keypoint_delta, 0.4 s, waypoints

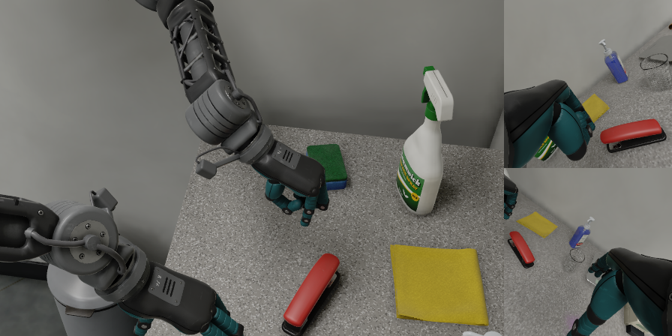R -76 783 456, 0 100 0, 99 0 -15, 96, tips 15 -12 123, 21 106 124, 4 106 125, -13 107 122. L 85 866 708, 19 98 -6, -93 20 30, 0, tips 21 -44 80, 17 -48 125, 6 -43 75, -10 -40 67. Camera 1027, 0 73 69, 100 0 0

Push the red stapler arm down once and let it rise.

R500500500500500500500500500 L488491504500500500500500500t500500500i500500500m500500500r500500500
